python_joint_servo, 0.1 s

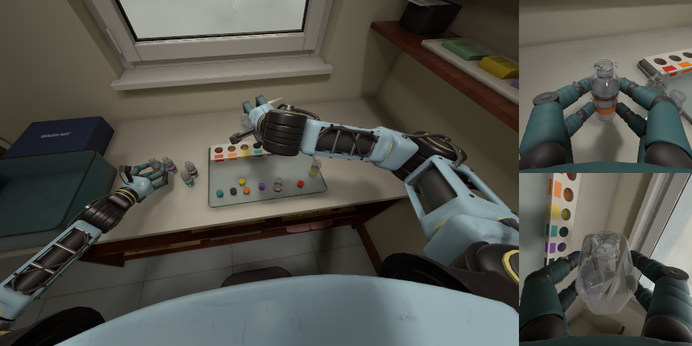R joints 67 36 -71 128 23 -91 59, 521 -60 277, 84 10 -54, 49 29 82, 50, tips 19 -33 131, 19 33 131, -19 33 131, -19 -33 131. L joints -15 59 -13 111 13 -9 130, 531 301 89, 89 -30 -35, -32 -95 0, 24, tips 19 20 130, 19 -21 130, -19 -21 131, -19 20 130. Torso joints 695. Base. Head -8 56. Camera 124 -9 603, 55 -8 -83, -14 -99 0
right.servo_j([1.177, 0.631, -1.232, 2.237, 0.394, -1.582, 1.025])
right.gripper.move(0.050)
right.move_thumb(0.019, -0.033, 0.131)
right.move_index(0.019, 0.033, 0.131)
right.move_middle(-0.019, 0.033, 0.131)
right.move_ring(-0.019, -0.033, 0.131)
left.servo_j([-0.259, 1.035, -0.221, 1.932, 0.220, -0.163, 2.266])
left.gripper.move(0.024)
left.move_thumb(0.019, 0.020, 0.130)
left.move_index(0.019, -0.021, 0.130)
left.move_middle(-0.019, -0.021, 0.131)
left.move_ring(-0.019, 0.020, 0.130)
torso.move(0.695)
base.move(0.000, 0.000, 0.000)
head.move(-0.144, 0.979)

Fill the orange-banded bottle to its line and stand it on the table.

right.servo_j([1.178, 0.631, -1.233, 2.239, 0.391, -1.585, 1.025])
right.gripper.move(0.035)
right.move_thumb(0.019, -0.014, 0.127)
right.move_index(0.019, 0.006, 0.123)
right.move_middle(-0.019, 0.005, 0.123)
right.move_ring(-0.019, -0.005, 0.123)
left.servo_j([-0.224, 0.933, -0.278, 1.820, 0.177, -0.109, 2.210])
left.gripper.move(0.009)
left.move_thumb(0.019, 0.005, 0.124)
left.move_index(0.019, 0.004, 0.120)
left.move_middle(-0.019, 0.005, 0.119)
left.move_ring(-0.019, -0.005, 0.120)
